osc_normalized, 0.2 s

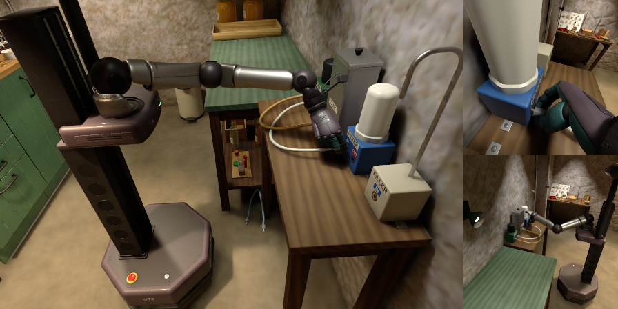R 758 -97 854, 47 -1 -88, -2 -100 0, 14, tips 11 31 124, 20 59 125, 1 61 125, -10 43 56, -22 42 51. Base. Camera 434 -797 1402, -3 78 -62, 100 -2 -7

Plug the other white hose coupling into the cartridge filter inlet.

[-0.005, -0.003, 0.004, 0.000, 0.000, 0.000, 1.00, -0.031, -0.181, 0.107, 0.004, 0.103, 0.058, -0.012, 0.084, 0.050, 0.000, 0.000, 0.000, 0.000, 0.000, 0.000, 0.000, 0.000, 0.000]
